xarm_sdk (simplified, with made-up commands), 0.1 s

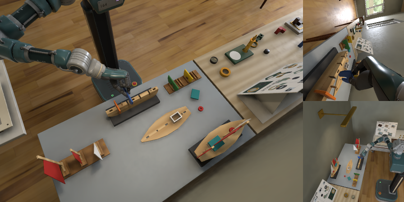R 526 -147 157, 65 4 -76, 5 99 9, 0, tips 15 38 124, 16 54 126, 7 45 63, -10 42 56, -22 42 50. Base. Camera 874 -294 825, -34 29 -89, 55 83 6
arm.set_servo_cartesian([526.4, -146.5, 157.4, 173.0, 40.1, 172.4])
arm.set_gripper_position(0)
arm.move_thumb(15.2, 38.1, 124.0)
arm.move_index(16.5, 54.0, 125.6)
arm.move_middle(6.7, 45.0, 62.6)
arm.move_ring(-10.1, 42.3, 55.9)
arm.move_little(-21.9, 41.8, 50.5)
base.move(0.0, 0.0, 0.0)

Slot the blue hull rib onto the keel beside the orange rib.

arm.set_servo_cartesian([526.1, -154.5, 144.9, 173.3, 40.0, 172.6])
arm.move_thumb(17.0, 49.3, 120.1)
arm.move_index(17.7, 43.1, 121.1)
arm.move_middle(6.7, 45.0, 62.4)
arm.move_ring(-10.6, 41.8, 56.4)
arm.move_little(-21.5, 41.8, 50.4)
